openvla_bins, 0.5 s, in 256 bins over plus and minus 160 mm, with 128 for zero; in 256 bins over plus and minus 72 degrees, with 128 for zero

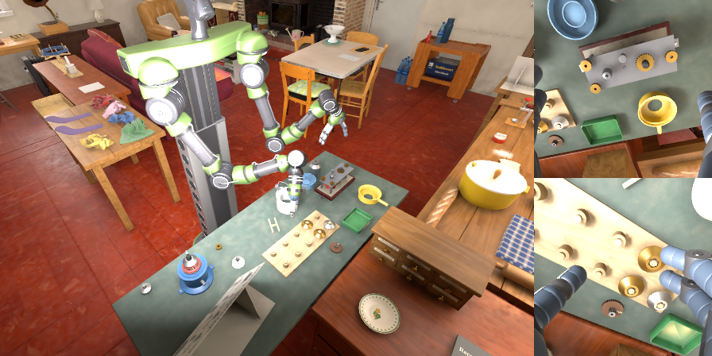R 119 135 1244, 2 75 66, 18 -65 74, 62, tips 0 -40 145, 12 39 146, -12 39 147. L 350 -211 1450, 3 75 66, 91 -29 29, 126, tips 0 75 145, 12 -74 147, -12 -74 147. Base. Camera 1875, -3 -75 -66

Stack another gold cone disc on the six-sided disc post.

175 162 190 128 131 131 127 128 128 128 128 128 128 128 128 128 128 128 128 128 128 128 255 128 128 128 128 128 128 128 128 128 128 128 128
